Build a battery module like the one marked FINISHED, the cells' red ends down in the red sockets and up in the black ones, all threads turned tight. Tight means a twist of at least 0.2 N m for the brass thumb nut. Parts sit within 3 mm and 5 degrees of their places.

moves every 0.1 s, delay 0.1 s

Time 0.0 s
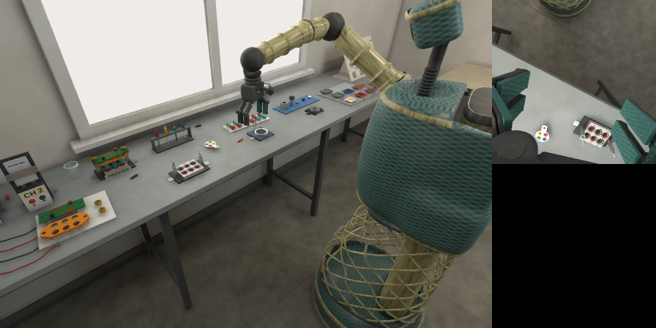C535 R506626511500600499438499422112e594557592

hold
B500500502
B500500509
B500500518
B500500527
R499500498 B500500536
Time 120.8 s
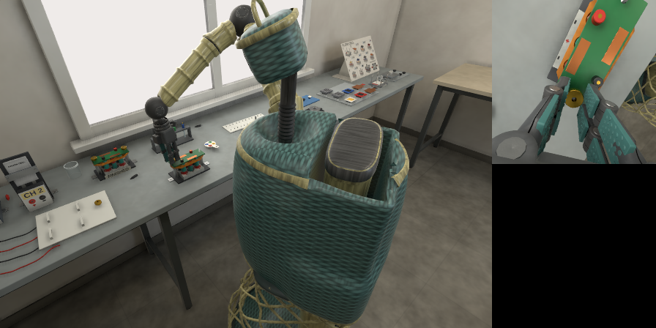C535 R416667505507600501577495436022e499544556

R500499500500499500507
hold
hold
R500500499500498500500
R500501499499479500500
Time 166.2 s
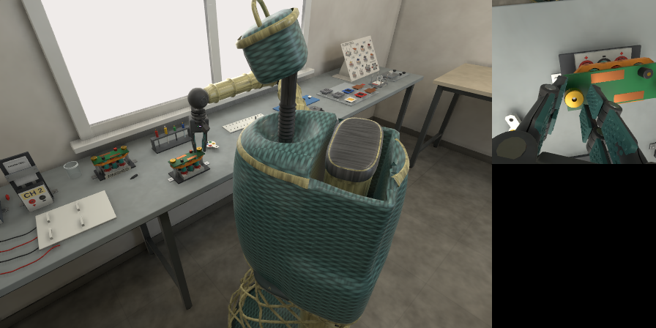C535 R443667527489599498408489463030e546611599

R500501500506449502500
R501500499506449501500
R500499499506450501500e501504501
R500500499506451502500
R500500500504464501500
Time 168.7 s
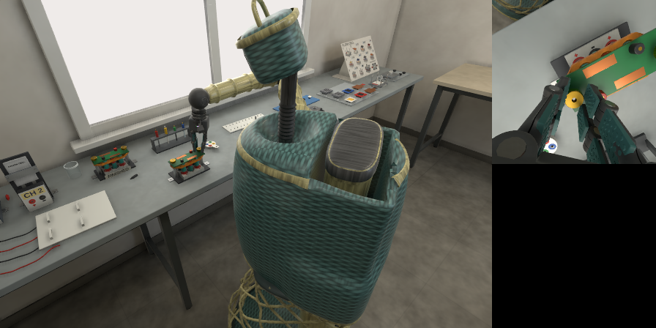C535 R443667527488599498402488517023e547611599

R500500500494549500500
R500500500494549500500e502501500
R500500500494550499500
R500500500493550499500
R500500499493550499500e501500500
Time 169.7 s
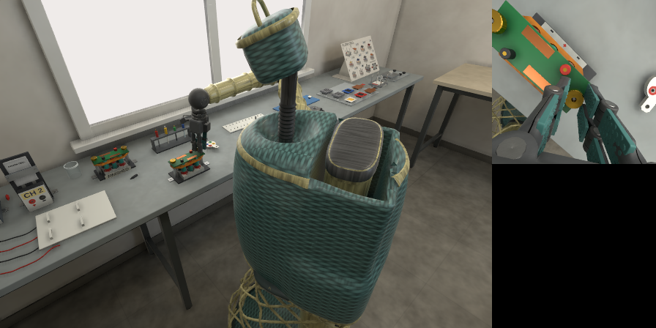C535 R443668527488599499547506588023e547609599

R499500499493549500500
R499500499493549500500e502501500
R499500499493550500500
R499500499493550500500
R499500499493550500500
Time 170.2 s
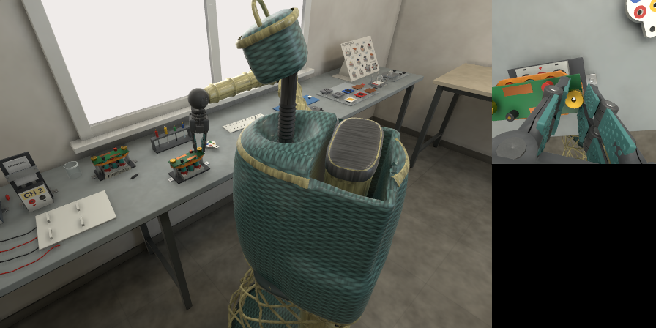C535 R443668527489599498598511513023e547608599

R499500499494550500500e501501500
R499500499494546500500
R499500499496529500500
hold
hold
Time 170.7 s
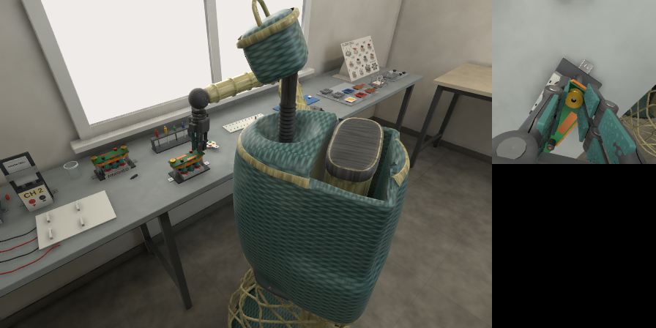C535 R443668527488599498582509443023e547608599

hold
R499500499500500501510
R499500499500500501506
hold
hold
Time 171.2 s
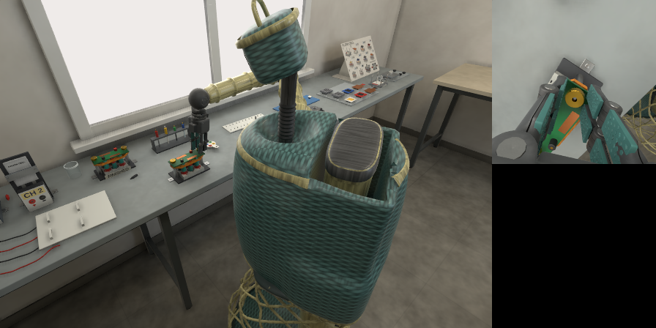C535 R443668527487599498582509443029e547608598

R501499500501488500500
R500499499504468500500
R500500499506454501500e498504500
R500500500506450501500
R501500500506449501500
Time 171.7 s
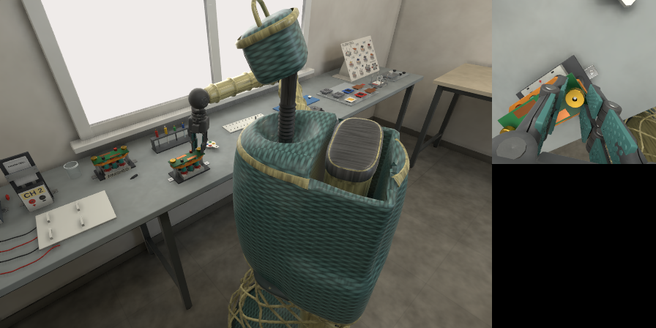C535 R443668527488599498599512491029e547608599

R500499500506450501500
R500499499506450501500
R500500499506449501500e500505501
R500500500506449501500
R500500500506449501500
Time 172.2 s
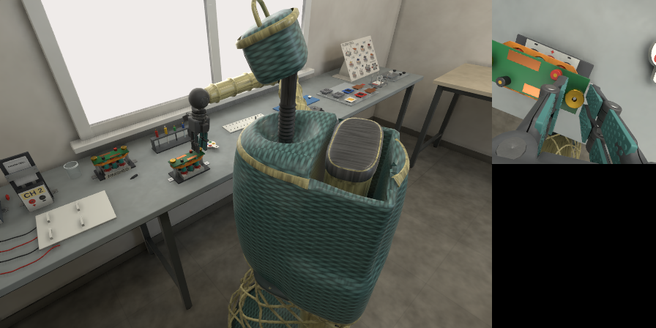C535 R443668527488599498564510577029e548609599

R500499499506449501500
R500499499507449501500
R500500500506450501500e500504501
R500500500506449501500
R500500500506449501500
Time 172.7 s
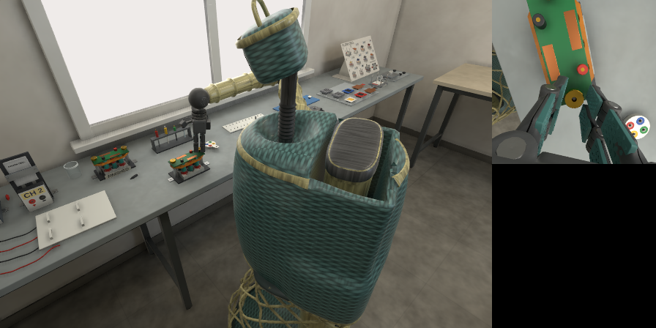C535 R443667527488599498473499596029e547610599

R500500499506450501500
R499500499506449501500e500504501
R500500499506449501500
R500500500506449501500
R500499500506449501500
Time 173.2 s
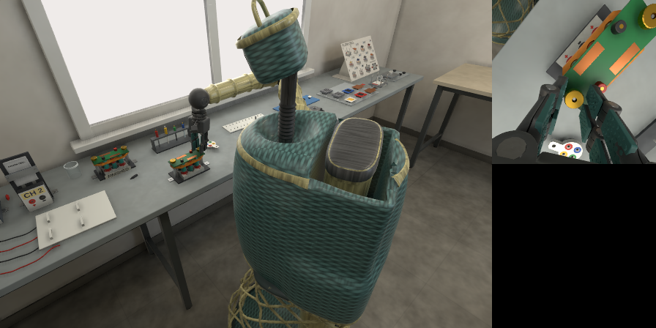C535 R443668527488599498406489533029e547611599

R500499499506449501500e499503500
R500500499506450501500
R500500500506450501500
R500500500506449501500
R500499499506449501500e500504501
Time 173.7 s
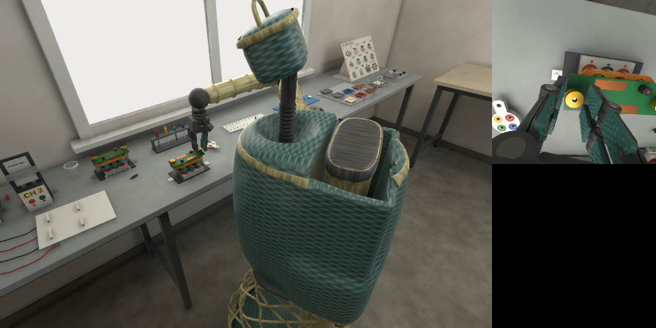C535 R443668527488599498420489441029e547612599

R500499499506449502500
R500500500506449501500
R500500500507449501500
R500500499505461501500
R500499499502481501500
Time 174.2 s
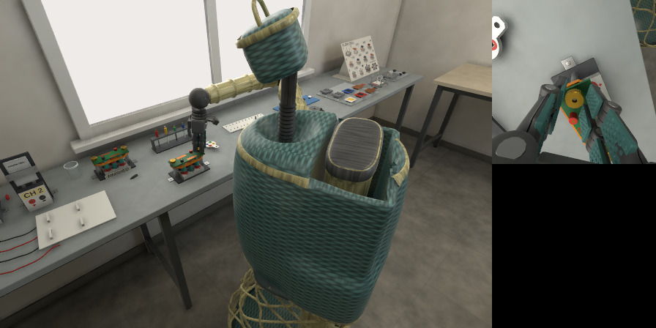C535 R443668527488599498502498400029e547613599

hold
hold
hold
R500500499501500500471
hold
hold
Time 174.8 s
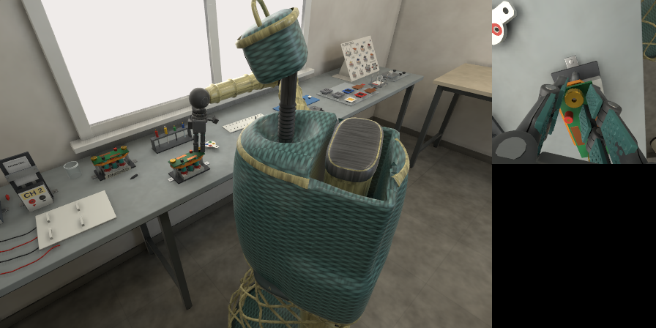C535 R443667527487599498511499401028e548613599

R500500500
R500500500498512499500e499502500
R500500500496532499500
R500500500495545499500
R500500500494549499500e500501500
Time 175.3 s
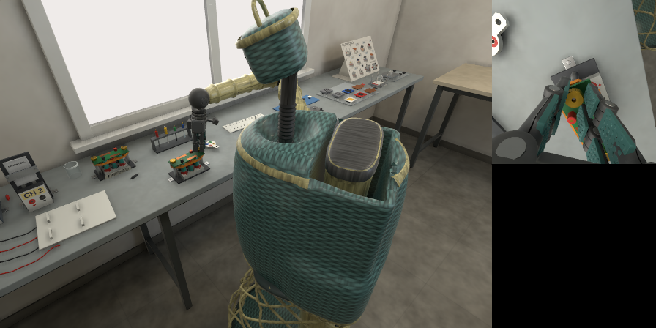C535 R443667527488599498489497401022e547613599

R500500500493550499500
R500500500493550500500
R500500500493550500500
R500500500493550500500
R500500500493550500500e501502499
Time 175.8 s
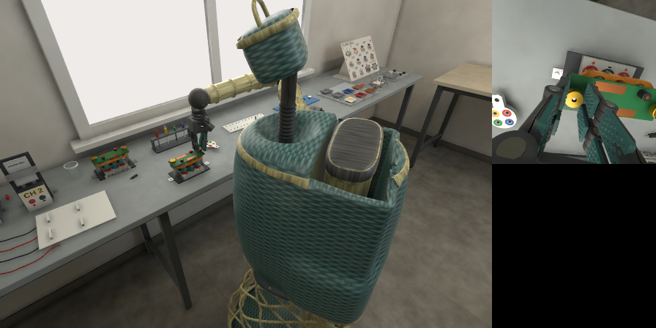C535 R443667527488599499414489451022e547612599

R500500500494549500500
R500500500494550500500
R500500500494550500500
R500500500494549499500e500501500
R500500500493550499500
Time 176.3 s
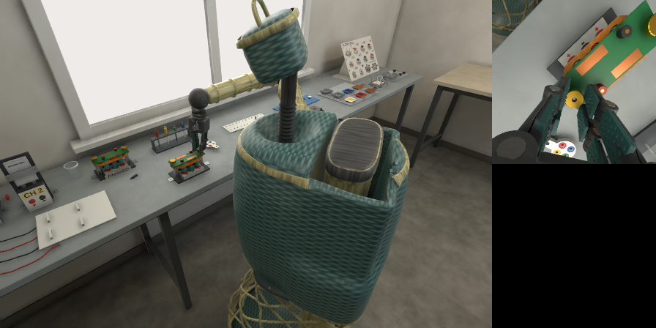C535 R443668527488599499410490542022e547611599

R500500500493550499500
R500500499494550499500
R499500499494550499500e499499500
R500500499494550499500
R500500499493550499500
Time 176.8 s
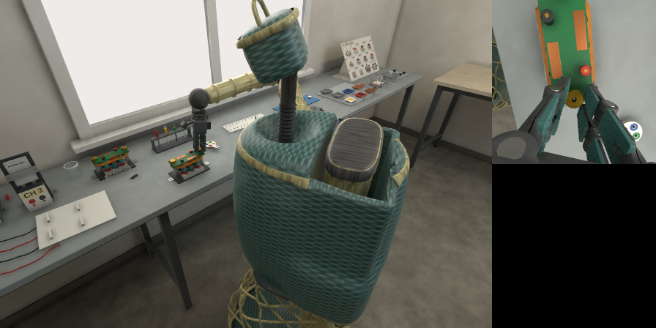C535 R443668527488599499481499598022e547610599

R499500499493549499500
R499500499493550499500e500501500
R499500499493550500500
R499500499493550500500
R499500499493550500500
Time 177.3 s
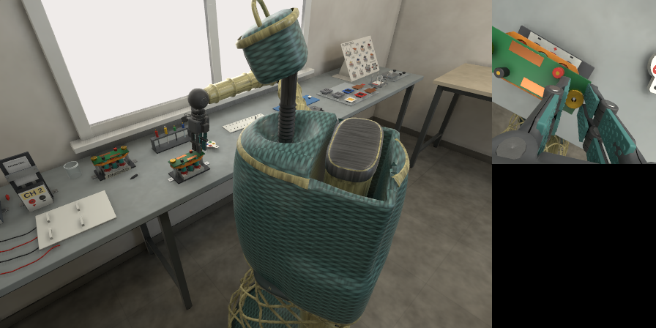C535 R443668527489599499568509573022e547609599

R499500499493549500500e503501500
R499500499494549500500
R499500499494550500500
R499500499494550500500e501501500
R499500499494548500500
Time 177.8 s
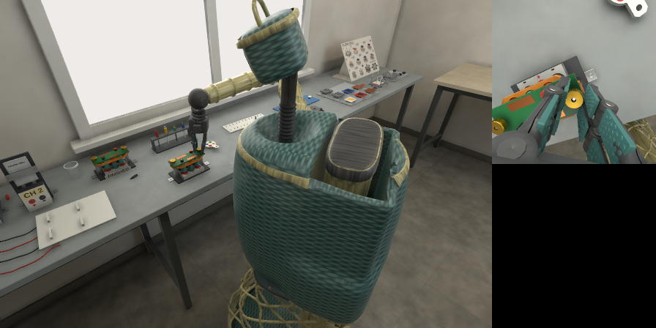C535 R443668527489599499599511487022e547608598

R499500499495531501500
R499499499498511501500
hold
hold
R499499499500500500510
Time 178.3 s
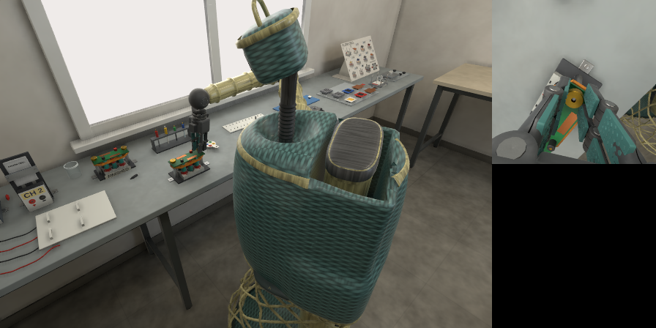C535 R443668527488599498582509443022e547608599

R499499499500500500507
hold
hold
R501500500500497500500
R500500500502481501500
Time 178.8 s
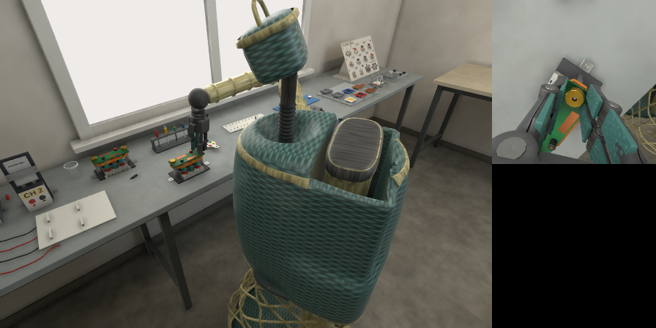C535 R443668527488599498582509444029e547608598

R500500499505461501500
R500500499506451501500e500504501
R500500499506450501500
R500500500506449501500
R500499500506449501500
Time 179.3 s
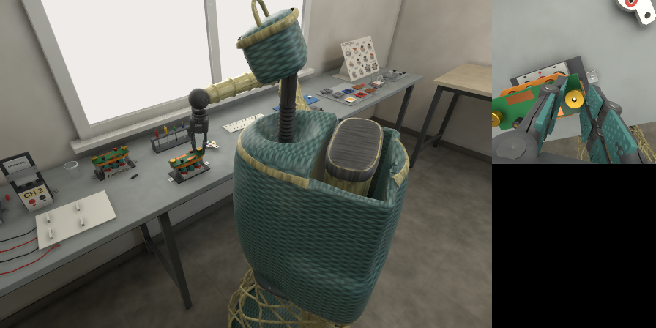C535 R443668527488599498598512517029e547609599

R500499499506449501500e501502501
R500500499506449501500
R500500500506449501500
R500500500506449501500e500505501
R500499499506449501500
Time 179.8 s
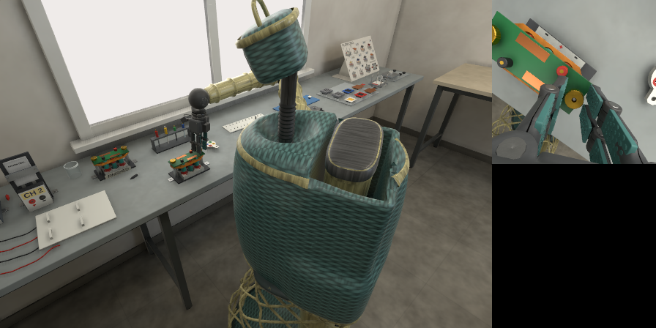C535 R443668527488599498532506595029e547610599

R500500500506450501500
R500500500506449502500
R500500499506449502500
R500499499507449501500e499503501
R500499499507449501500
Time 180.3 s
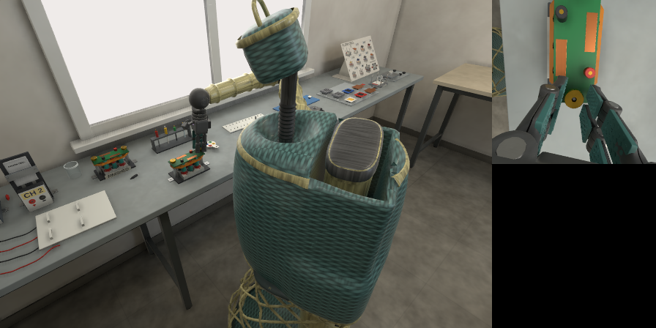C535 R443668527488599498448495586029e548610599

R500500499506449501500
R500500500506450501500
R500500500506450501500e499504500
R500500499506449501500
R500500500506449501500
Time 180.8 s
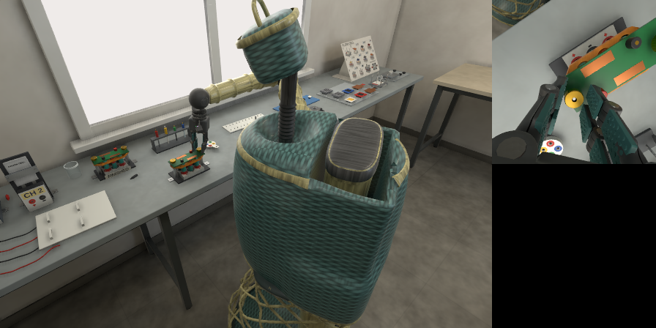C535 R443668527488599498401488506029e547612599

R500499500507450501500
R500499499507449501500e498502500
R500499499506449501500
R500500500506449501500
R500500500506449501500
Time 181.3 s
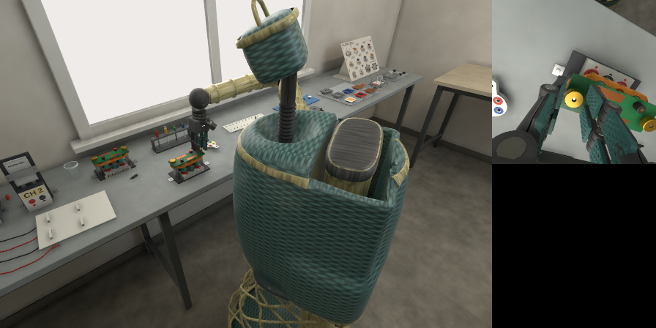C535 R443667527488599498439491421029e547612599

R500500499506449501500e499504500
R500500499506452501500
R500500500504469501500
R500499500502488500500
hold
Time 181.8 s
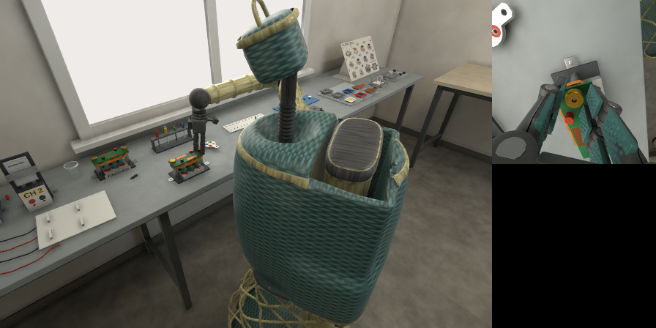C535 R443668527487599498511499401029e548613599

hold
R500500499500501500471
hold
hold
hold
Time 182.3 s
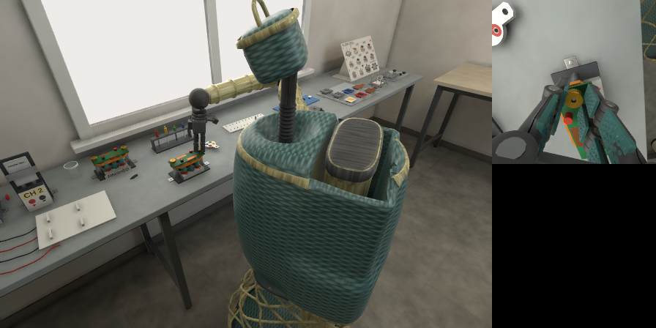C535 R443668527488599498511499401023e547613599

R499499500500502500500
R499499500498519500500
R499500500495538500500
R499500500494548500500e501501500
R499500500493550499500
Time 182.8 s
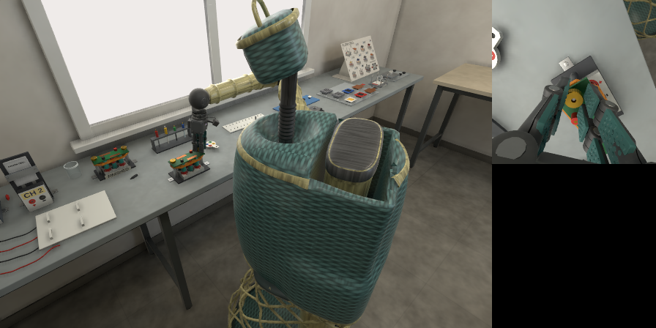C535 R443668527488599499474495404023e547612599

R499500500493551499500
R499500500493551500500
R500500500494551500500e503503501
R500500500494550500500
R500500500494550500500
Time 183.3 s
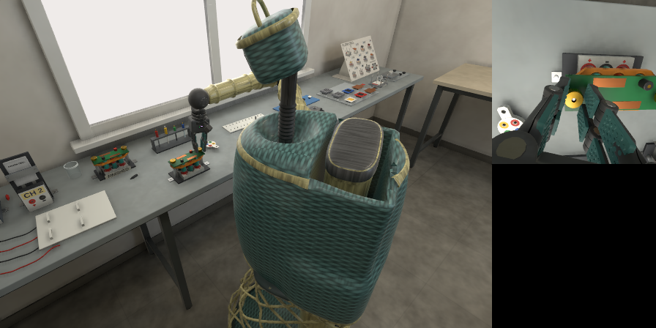C535 R443668527489599499407489466023e546612599

R500500500494550500500
R500500500494549500500
R500500500493549500500
R500500500493550499500e501501500
R500500500494550498500
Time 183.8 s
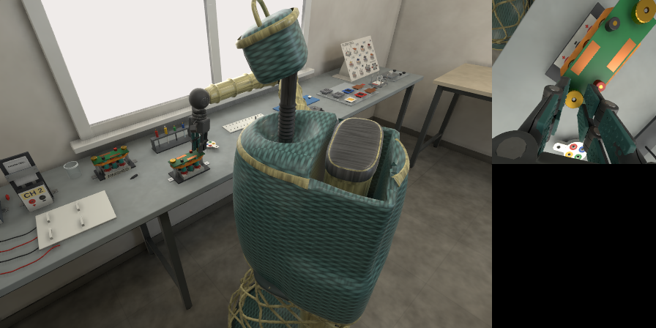C535 R443668527487599498418490556023e547611599

R500500500494550498500
R500500500494550499500
R500500500493550499500e501502500
R500500500493549499500
R500500499493549499500
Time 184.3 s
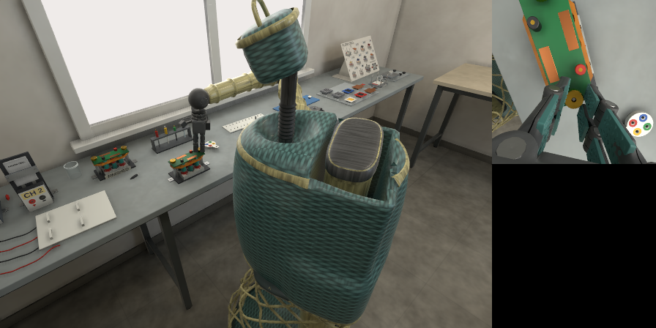C535 R443668527488599498498501600023e547610599

R500500499494550499500
R500500499494550500500e501502500
R500500499493550500500
R499500499493550500500
R499500499493550500500
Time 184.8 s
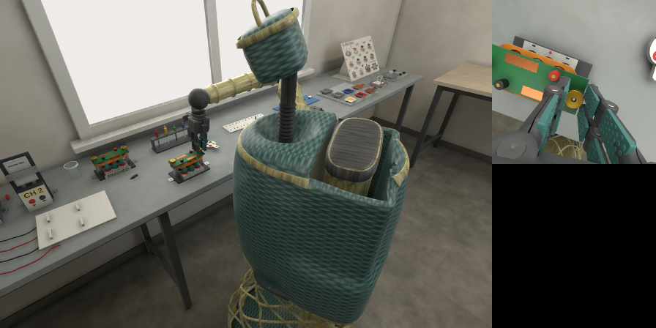C535 R443668527488599498579510560023e547610599

R499500499493550500500
R499500499493550500500e502502500
R499500498494549500500
R499500498494550499500
R499500498494542500500
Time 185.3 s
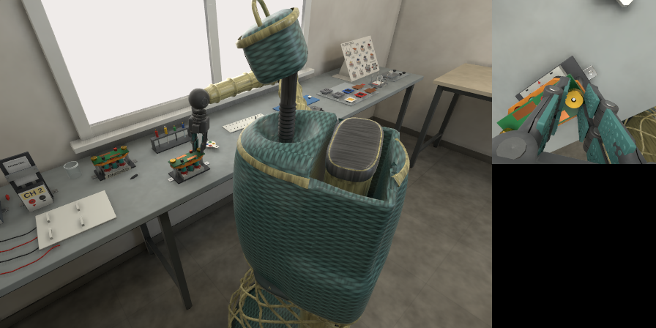C535 R443668527488599498595511470023e547609599

R499500498497523500500
hold
hold
R499500499499499500510
R499500499499499500506
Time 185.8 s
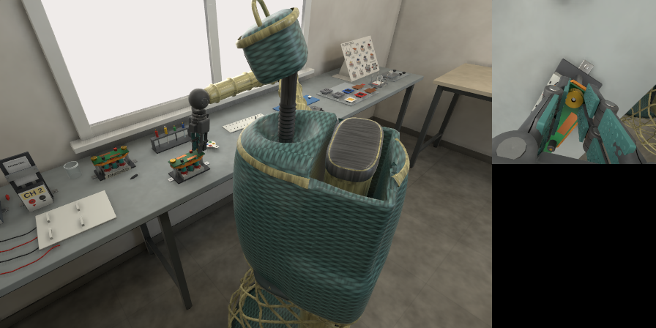C535 R443668527488599498582509443023e547607598

hold
hold
R500500499500499500500
R500500499502483501500
R500500500505462501500e501503501
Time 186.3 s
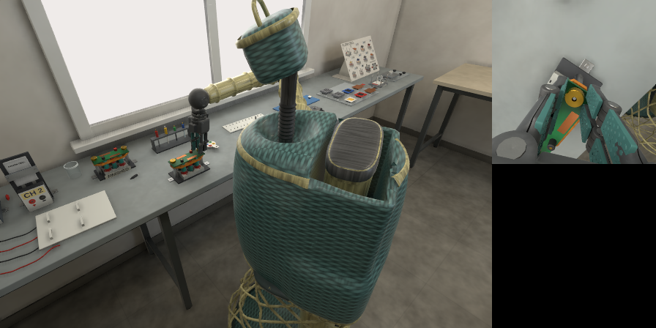C535 R443668527488599497584509446029e547608598

R500499500506451501500
R500499500506449501500
R500500499507448501500e499504501
R500500499507448501500
R500500500506449501500
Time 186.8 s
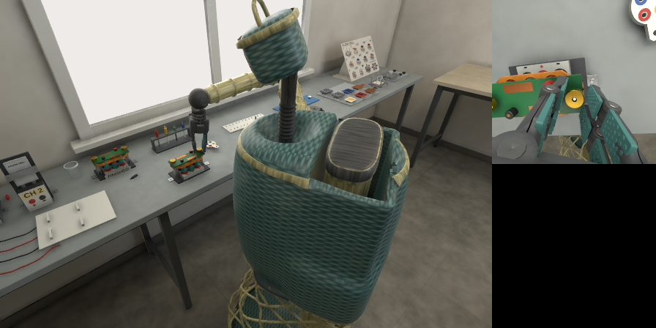C535 R443668527488599498593512536029e547609599

R500499500506449501500
R501499499506449501500
R500500499506449501500e500504501
R500500500506449501500
R500500500506448501500
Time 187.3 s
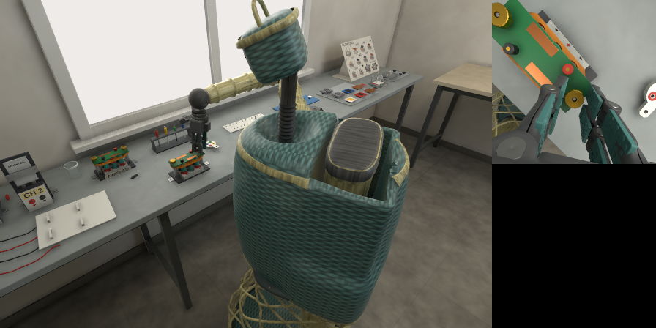C535 R443668527488599498522505597029e547610599

R500499499506449501500
R500499499506448501500e500505501
R500500499506448501500
R500501500506449501500
R500500500506449502500
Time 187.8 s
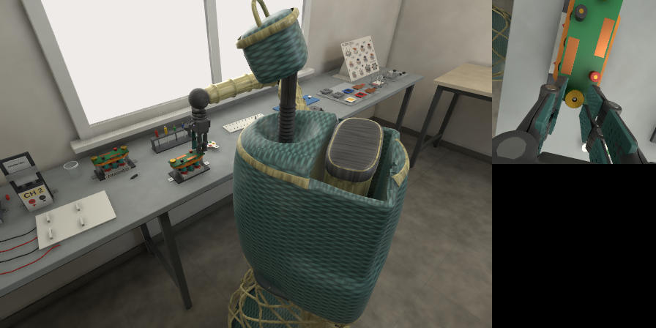C535 R443668527488599498432494573029e547611599

R500499499506449502500
R500499499507449501500e497504500
R499500500507448501500
R499500500506448501500
R500500500506449501500
